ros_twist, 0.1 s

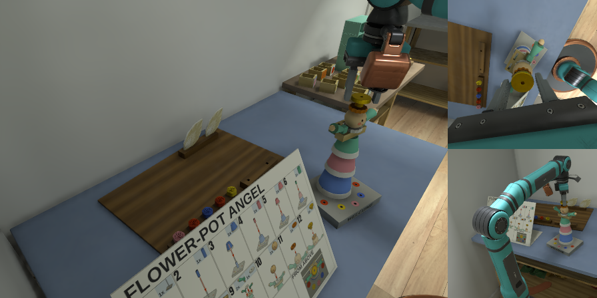R 530 -31 308, 0 0 -100, -82 -57 0, 50. Base. Camera 309 607 586, 59 -56 -58, -68 -73 1

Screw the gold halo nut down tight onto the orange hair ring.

twist: {linear: {x: -0.005, y: 0.002, z: 0.000}, angular: {x: 0.02, y: -0.02, z: 1.34}}
gripper: {position: 0.050}
cmd_vel: {linear: {x: 0.000, y: 0.000}, angular: {z: 0.00}}
